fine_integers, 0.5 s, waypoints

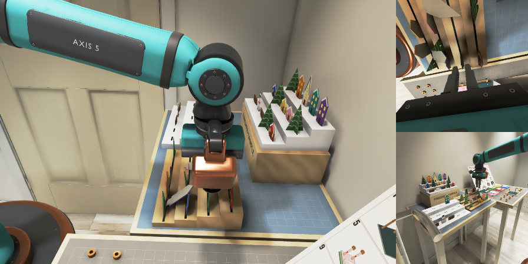R 739 147 112, 0 0 -100, 95 30 0, 16. Camera 837 -242 475, -26 81 -53, 95 32 2
73948,14671,11235,-18584,-25312,-6,1578

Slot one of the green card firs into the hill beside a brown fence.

73980,14716,7931,-18579,-25313,10,1579
